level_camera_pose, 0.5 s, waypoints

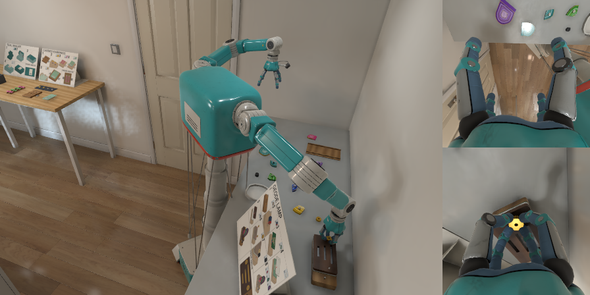R 479 994 772, 0 100 1, 4 1 -100, 18, tips 0 -15 123, 15 0 123, 0 16 123, -16 0 123. L 291 619 1557, 0 100 0, 45 0 -89, 126, tips 0 73 123, 73 0 123, 0 -73 123, -73 0 123. Base. Camera 1058, 1 57 82, 100 -2 0
R620748443500600501504501400018t500500500i500500500m500500500r500500500 L573655639500600500545500411126t500500500i500500500m500500500r500500500 B500500500

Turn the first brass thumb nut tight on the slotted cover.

R620748443500600501410501457003t500511494i484500491m500483491r517500491
